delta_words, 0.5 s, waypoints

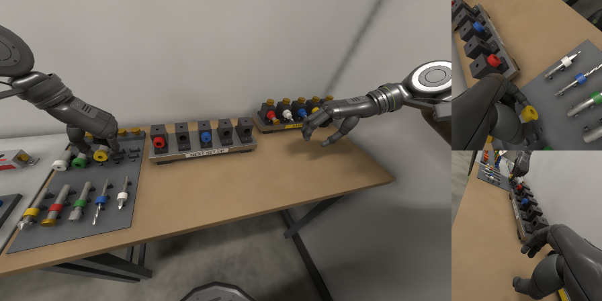R 273 264 315, -27 96 -7, -94 -25 22, 40, tips 15 19 125, 23 74 125, 6 75 125, -10 40 66, -21 39 60. L -294 299 254, -30 95 -7, -92 -31 -23, 10, tips 15 -30 124, 15 -66 125, 6 -45 62, -10 -42 56, -22 -42 51. Base. Head -15 31. Camera 361, 5 72 69, 100 -7 0

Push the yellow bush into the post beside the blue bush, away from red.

R right 0 open 1t500500500i500500500m500500500r501500500l500500500 L right 142 up 13 near 24 tipaway 2 tipright 3 close 10t502479492i503520493m500500500r499500501l500500500 B500500500
